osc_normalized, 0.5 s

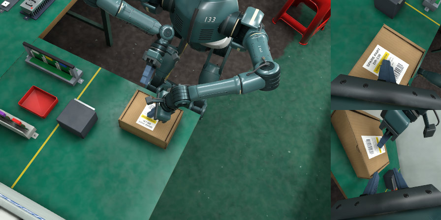R 435 -67 161, 88 3 -48, 48 0 88, 40. L 533 13 105, 18 -45 -87, -93 -35 -1, 0. Base. Camera 979 218 1173, -42 -14 -90, -45 89 7

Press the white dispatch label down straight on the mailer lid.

[0.058, -0.228, -0.007, 0.000, 0.000, 0.000, 0.27, -0.008, 0.000, -0.066, 0.000, 0.000, 0.000, 1.00, 0.000, 0.000, 0.000]
